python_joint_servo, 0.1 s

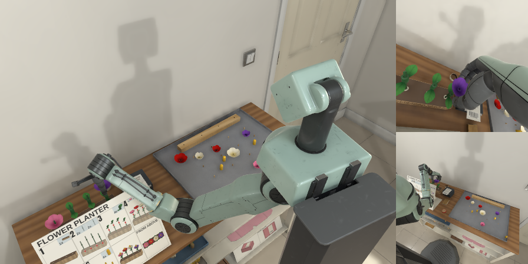R joints -51 39 90 -29 -102 39, 566 466 190, 0 0 -100, 100 -1 0, 51, tips 20 20 149, 30 90 150, 8 90 150, -13 49 79. Torso joints 635. Base. Camera -337 438 1215, 68 -30 -67, -41 -91 -1
arm.servo_j([-0.889, 0.680, 1.563, -0.500, -1.775, 0.682])
arm.gripper.move(0.051)
arm.move_thumb(0.020, 0.020, 0.149)
arm.move_index(0.030, 0.090, 0.150)
arm.move_middle(0.008, 0.090, 0.150)
arm.move_ring(-0.013, 0.049, 0.079)
torso.move(0.635)
base.move(0.000, 0.000, 0.000)

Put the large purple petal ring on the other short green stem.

arm.servo_j([-0.892, 0.659, 1.555, -0.499, -1.750, 0.698])
arm.gripper.move(0.049)
arm.move_thumb(0.020, 0.021, 0.149)
arm.move_index(0.030, 0.089, 0.150)
arm.move_middle(0.008, 0.089, 0.150)
base.move(0.000, 0.000, -0.001)
